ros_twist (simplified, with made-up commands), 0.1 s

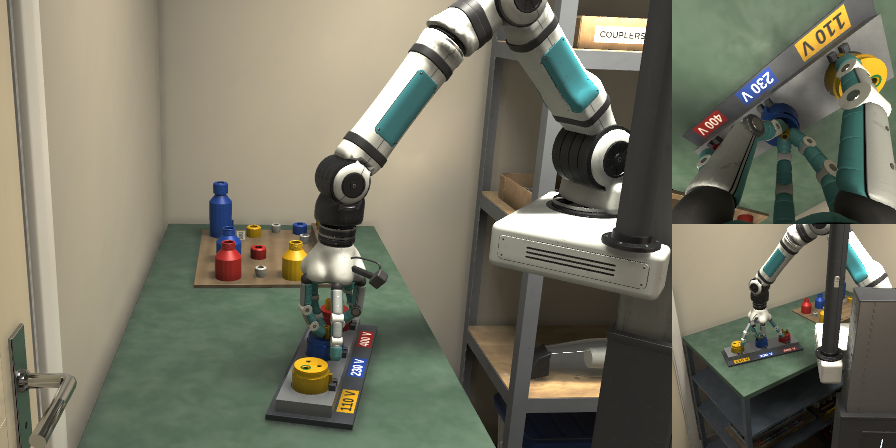R 341 447 83, 4 4 -100, 91 40 5, 4, tips 0 -9 145, 90 -29 145, 6 9 146, -5 8 146, -99 -32 140. Base. Camera -266 1391 581, 52 -81 -27, -84 -55 4

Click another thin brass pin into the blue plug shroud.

twist: {linear: {x: 0.003, y: 0.000, z: 0.023}, angular: {x: 0.00, y: 0.00, z: 0.00}}
gripper: {position: 0.027}
thumb: {thumb_x: 0.000, thumb_y: -0.078, thumb_z: 0.084}
index: {index_x: 0.000, index_y: 0.000, index_z: 0.000}
middle: {middle_x: 0.045, middle_y: 0.056, middle_z: 0.080}
ring: {ring_x: -0.039, ring_y: 0.067, ring_z: 0.087}
little: {little_x: 0.000, little_y: 0.000, little_z: 0.000}
cmd_vel: {linear: {x: 0.000, y: 0.000}, angular: {z: 0.00}}
